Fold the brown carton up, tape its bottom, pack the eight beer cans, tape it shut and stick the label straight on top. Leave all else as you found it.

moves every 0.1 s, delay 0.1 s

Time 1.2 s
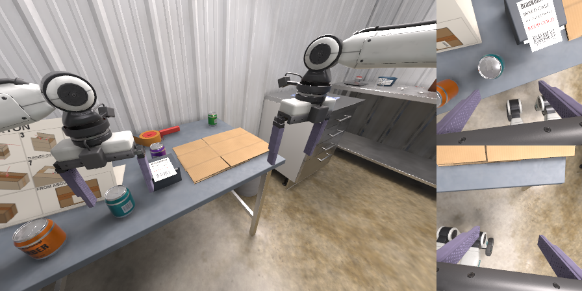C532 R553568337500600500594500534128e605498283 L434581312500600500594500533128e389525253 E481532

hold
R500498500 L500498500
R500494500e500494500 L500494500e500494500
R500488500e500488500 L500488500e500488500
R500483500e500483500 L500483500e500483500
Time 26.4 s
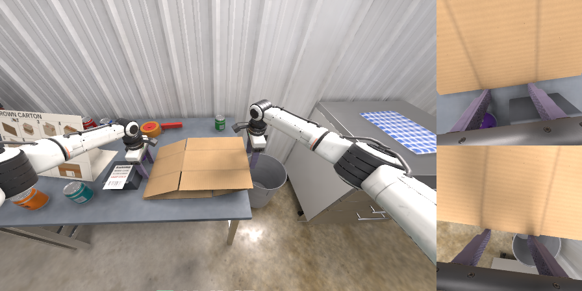C546 R535632356502600500497500600080e577562294 L413651352498600500503500400080e397557284 E500546

R491465500504500502500 L521499500
R486463500506500502500 L525499500500500498500
R480464499508500502500 L530499501
R470473499509500502500e500492502 L537498502501500495500
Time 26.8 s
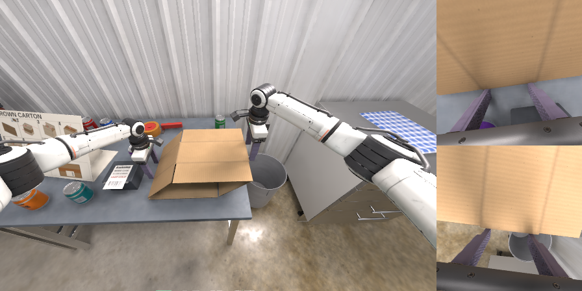C546 R530614356501599510496490599080e580557295 L422651352498600500504500400080e399557286 E500546

R462486499510500502500e493496503 L540497502501500492500
R461498498508500502500 L531493502502500487500
R468504498505501501500 L512489501504500483500
R470507498 L505489501504500482500
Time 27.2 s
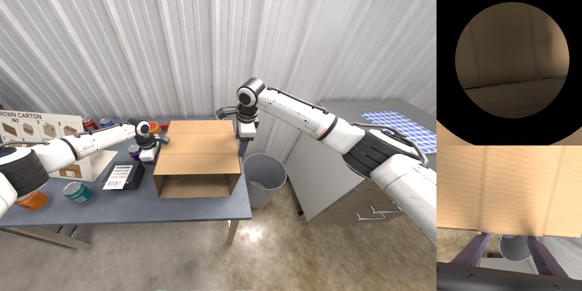C546 R516613356500598520496480598080e576556296 L430648353519598504505503400080e396558284 E500546

R473508499 L502491501503500484500
R477508500 L500492502503499485500
R478509499501500501500 L497492502503498486500
R479506499 L494492501503499485500e489503489
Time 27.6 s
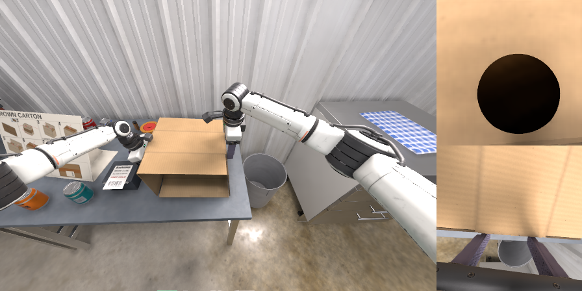C546 R508616355500598520496480598080e568557297 L430646353538592508507506400080e390561277 E500546

R480505500 L494492501503499485500
R480505500 L493493501503498485500
R481506499 L495492501503498485500
R485505499 L495492501502499488500
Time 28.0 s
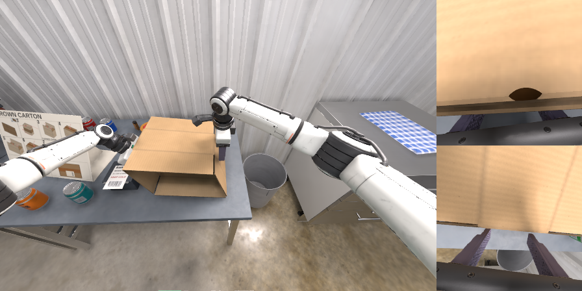C546 R499618355499598520496480598080e561558297 L427642354557581513510509401080e387564273 E500546

R492503500 L497493501501499493500
R505499501 L502496500500500504500
R517496501 L505497499500500514500
R524494501 L508496500500499518500
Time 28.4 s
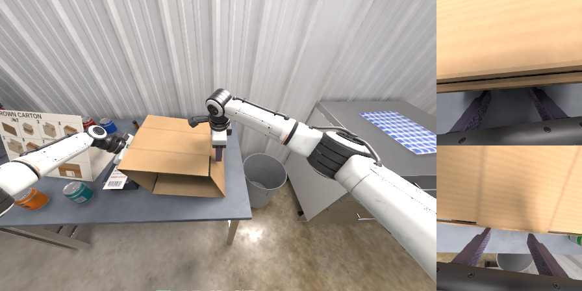C546 R501618355499598521497479598080e562558297 L427640354554583514510510401080e385562273 E500546

R524494500 L508496500500499518500
R523494500 L507497500500500518500
R524495501 L507497501500500518500e507482514
R528497501498500500500 L508496501499500518500e511484515
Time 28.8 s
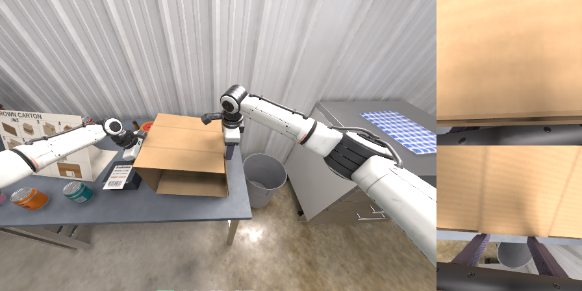C546 R511615355499598521497479598080e572558296 L431639354529595515507513401080e386555276 E500546

R533500501497500500500 L507496500499499518500e514489516
R540505501496500499500 L508498500499499517500e517492516
R545510501494500499500 L507498500500500516500e519493517
R548517501493501500500 L504498500500500511500
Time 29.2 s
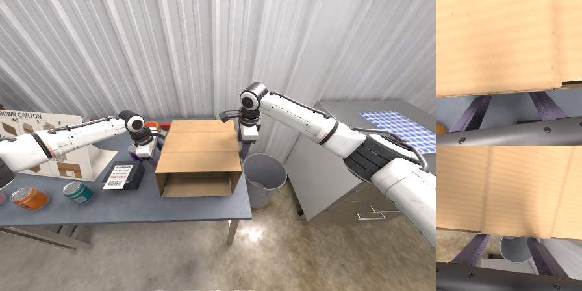C546 R528617356500599515496485599080e582558294 L434638354504599514504514401080e393551283 E500546

R547522501493500500500 L501499500500500505500
R546524502493500500500 L498499500
R543519502494500499500 L497498500
R538496501e516492496 L492493500502500500500
